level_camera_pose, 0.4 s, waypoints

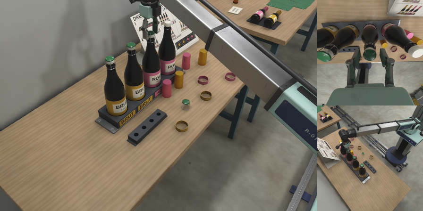R -36 596 1044, 0 100 0, 62 0 78, 53. Camera 911, 0 70 71, 100 0 0
R491649511500600500562500578053

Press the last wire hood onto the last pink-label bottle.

R492643510500600500563500577058
